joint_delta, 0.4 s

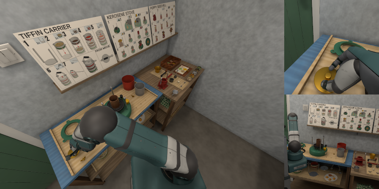R joints -69 47 111 -25 48, 245 581 33, -30 46 -84, 84 54 0, 18, tips 16 24 124, 15 70 125, 6 43 74. Torso joints 624. Base. Camera 17 161 773, 65 -10 -75, -15 -99 0

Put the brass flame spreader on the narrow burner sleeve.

R500501500501500490t499506500i500492500m500500500 B500500500
